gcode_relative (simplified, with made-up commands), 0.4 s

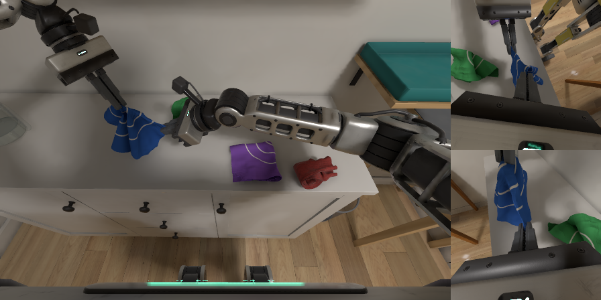R 445 155 920, 23 81 -54, 97 -19 13, 3. L 448 245 1004, -28 -39 -88, -81 58 0, 2. Base. Head 0 54. Camera 113 0 1286, 58 0 -81, 0 -100 0

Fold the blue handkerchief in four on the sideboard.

T1 G91 G1 X-8.0 Y-5.9 Z6.9 A-7.2 B8.1 C2.4 S0.0
T2 G91 G1 X0.3 Y-0.5 Z-0.8 A0.4 B-0.7 C-5.1 S2.6
